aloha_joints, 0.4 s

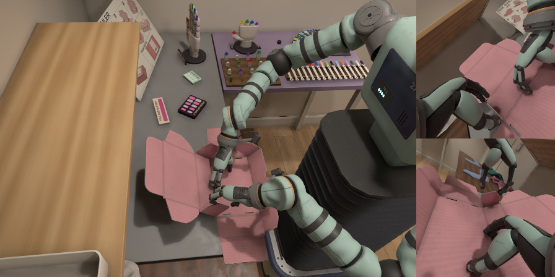R joints 45 30 -54 85 71 -56 19, 477 -21 15, -12 12 -99, 65 76 1, 62, tips 13 2 105, 17 76 105, 4 77 104. L joints 27 30 -35 109 33 -73 59, 498 100 84, 19 -14 -97, -94 25 -23, 40, tips 13 -13 105, 18 -66 105, 3 -66 105. Torso joints 280. Base. Camera 625 476 837, -11 -62 -77, -99 11 5
[0.463, 0.520, -0.613, 1.906, 0.577, -1.272, 1.033, 0.50, 0.013, -0.013, 0.105, 0.018, -0.066, 0.105, 0.003, -0.066, 0.105, 0.781, 0.518, -0.945, 1.478, 1.248, -0.979, 0.325, 0.76, 0.013, 0.002, 0.105, 0.017, 0.076, 0.105, 0.004, 0.077, 0.104, 0.280, 0.000, 0.000, 0.000]

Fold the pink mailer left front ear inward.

[0.299, 0.571, -0.581, 2.167, 0.525, -1.397, 1.109, 0.50, 0.013, -0.013, 0.105, 0.018, -0.065, 0.105, 0.003, -0.066, 0.105, 0.775, 0.511, -0.950, 1.458, 1.250, -0.971, 0.312, 0.79, 0.012, 0.001, 0.105, 0.017, 0.078, 0.105, 0.004, 0.078, 0.105, 0.280, 0.000, 0.000, 0.000]
